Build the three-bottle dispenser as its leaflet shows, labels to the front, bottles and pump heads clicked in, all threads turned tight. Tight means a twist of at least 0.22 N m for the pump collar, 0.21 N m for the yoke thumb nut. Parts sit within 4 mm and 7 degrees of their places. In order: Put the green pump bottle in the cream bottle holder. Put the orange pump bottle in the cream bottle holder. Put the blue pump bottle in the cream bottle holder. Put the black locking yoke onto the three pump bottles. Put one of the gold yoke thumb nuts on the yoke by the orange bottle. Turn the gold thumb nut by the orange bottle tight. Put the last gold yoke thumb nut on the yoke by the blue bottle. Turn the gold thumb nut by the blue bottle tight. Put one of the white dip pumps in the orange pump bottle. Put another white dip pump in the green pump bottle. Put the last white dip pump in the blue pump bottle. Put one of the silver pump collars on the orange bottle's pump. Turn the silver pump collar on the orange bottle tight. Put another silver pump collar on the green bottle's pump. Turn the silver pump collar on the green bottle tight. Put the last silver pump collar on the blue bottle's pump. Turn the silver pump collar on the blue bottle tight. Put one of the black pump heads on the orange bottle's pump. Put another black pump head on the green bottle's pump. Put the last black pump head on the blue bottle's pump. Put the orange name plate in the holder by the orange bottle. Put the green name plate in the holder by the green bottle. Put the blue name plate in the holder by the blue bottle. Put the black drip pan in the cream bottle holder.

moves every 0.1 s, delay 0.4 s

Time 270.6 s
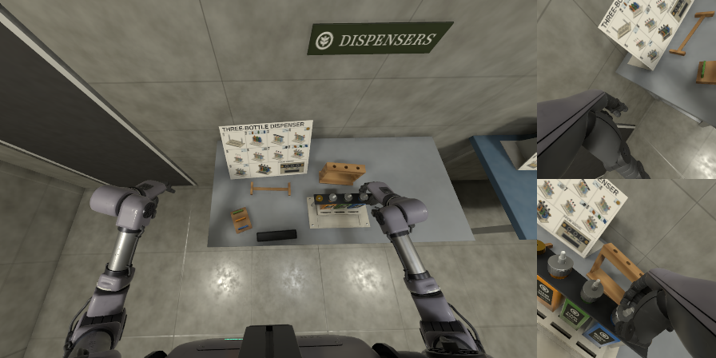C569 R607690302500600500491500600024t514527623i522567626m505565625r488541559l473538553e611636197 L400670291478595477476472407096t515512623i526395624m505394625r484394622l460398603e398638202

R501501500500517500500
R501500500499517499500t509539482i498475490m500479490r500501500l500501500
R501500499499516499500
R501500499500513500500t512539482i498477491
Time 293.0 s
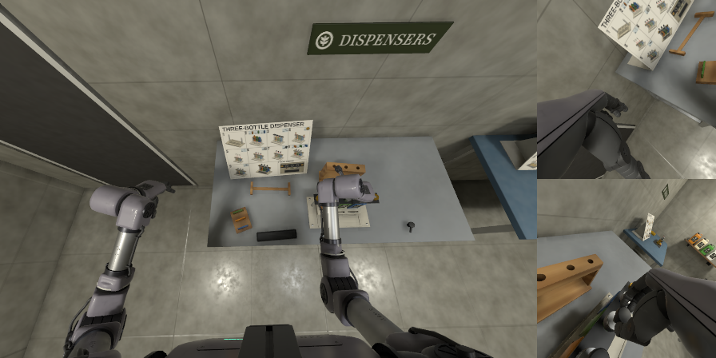C569 R590680302500600499598500519026t514526624i522567626m505566625r488543556l472540551e554652219 L400670291478595477476472407096t515512623i526395624m505394625r484394622l460398603e398638202

R500500500
R500491500t501497500i500504500m500504500l500500502
R501481500r500500501l500500501
R512477497
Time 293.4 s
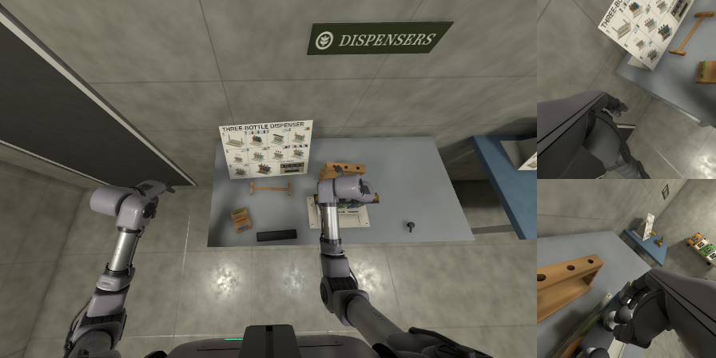C569 R590680302500600499598500519035t514522624i523572626m505572625r489540563l473538557e554652219 L400670291478595477476472407096t515512623i526395624m505394625r484394622l460398603e398638202

R526480492
R540495488500501500500
R549513486
R553524484500501500500
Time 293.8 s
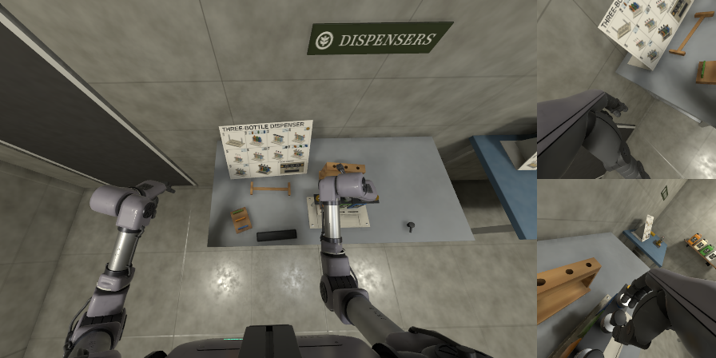C569 R590675302500600500598500519041t515519624i523575626m505575625r489540566l473538559e554652221 L400670291478595477476472407096t515512623i526395624m505394625r484394622l460398603e398638202

R555526483500502500500
R553526484
R552525485500501499500
R552525484500501499500
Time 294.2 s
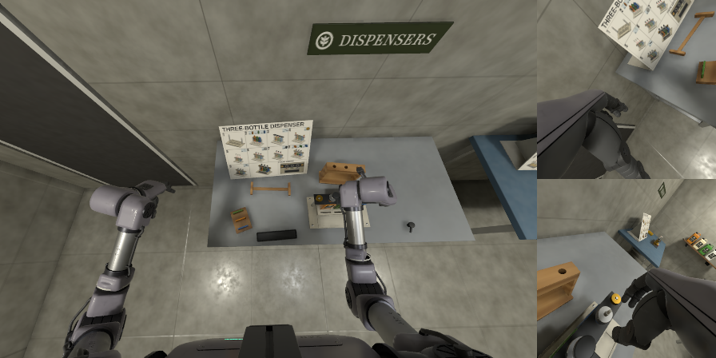C569 R608676297500600499598500518042t515519624i523576626m505575625r489540566l473538559e572652216 L400670291479595477476472407096t515512623i526395624m505394625r484394622l460398603e398638202

R553525484
R554526484501501500500
R553526484501502500500
R553526484
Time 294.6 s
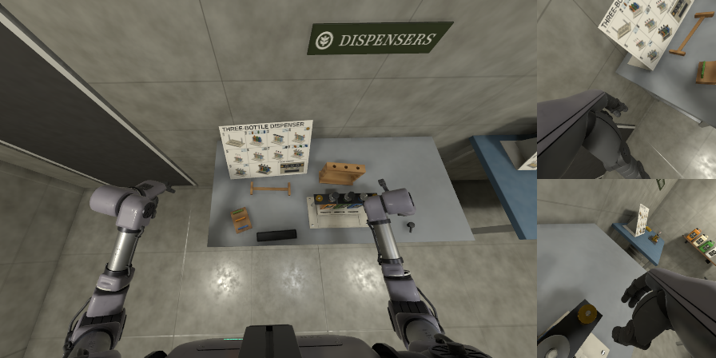C569 R631687290500600499599500516042t515519624i523576626m505575625r489540566l473538559e597644205 L400670291479595477476472407096t515512623i526395624m505394625r484394622l460398603e398637202

R553526484500501500500
R550527485500501499500
R546527487501501499500
R531527490
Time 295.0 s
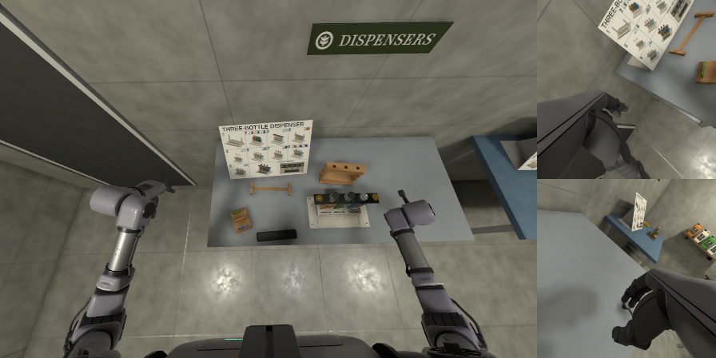C569 R651697284500600500599500515042t515519624i523576626m505575625r489540566l473538559e612635200 L400670291479595477476472407096t515512623i526395624m505394625r484394622l460398603e398638202

R515523496
R502515500
R499507501
hold
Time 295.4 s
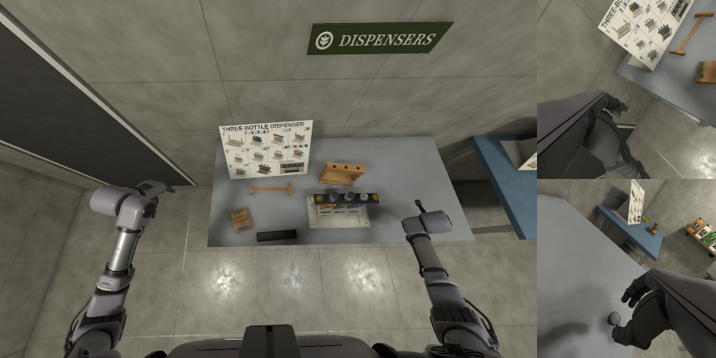C569 R675710277499600500599501513042t515519624i523576626m505575625r489540566l473538559e616632204 L400670291478595477476472407096t515512623i526395624m505394625r484394622l460398603e398638202

hold
R499509500
R499517500
R498519500
